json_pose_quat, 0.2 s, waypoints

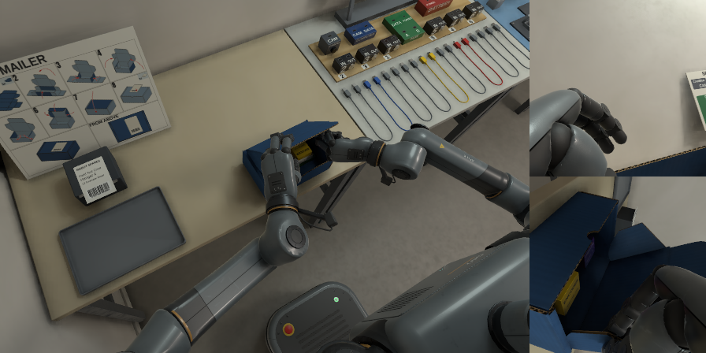R 539 -126 985, 89 -13 -44, 17 98 6, 0, tips 17 35 123, 24 48 124, 6 53 121, -14 43 56. L 491 36 1108, 53 -60 -60, -77 -3 -64, 39, tips 17 -19 123, 26 -74 125, 6 -75 125, -13 -40 66. Base. Camera 213 315 1791, 34 -26 -90, -49 -87 7
{"right": {"position": [0.539, -0.126, 0.985], "rotation": [0.530, 0.089, 0.843, -0.019], "gripper": 0.000, "thumb": [0.017, 0.035, 0.123], "index": [0.024, 0.048, 0.124], "middle": [0.006, 0.053, 0.121], "ring": [-0.014, 0.043, 0.056]}, "left": {"position": [0.491, 0.036, 1.108], "rotation": [0.019, -0.561, 0.698, -0.445], "gripper": 0.039, "thumb": [0.017, -0.019, 0.123], "index": [0.026, -0.074, 0.125], "middle": [0.006, -0.075, 0.125], "ring": [-0.013, -0.040, 0.066]}, "base": [0.000, 0.000, 0.000]}

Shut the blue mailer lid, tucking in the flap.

{"right": {"position": [0.539, -0.127, 0.984], "rotation": [0.529, 0.089, 0.844, -0.020], "thumb": [0.020, 0.050, 0.118], "index": [0.023, 0.037, 0.119], "middle": [0.006, 0.052, 0.121], "ring": [-0.013, 0.042, 0.057]}, "left": {"position": [0.496, 0.033, 1.102], "rotation": [0.026, -0.553, 0.700, -0.452], "gripper": 0.036, "thumb": [0.017, -0.021, 0.123], "index": [0.026, -0.072, 0.125], "middle": [0.006, -0.072, 0.125], "ring": [-0.013, -0.041, 0.066]}}
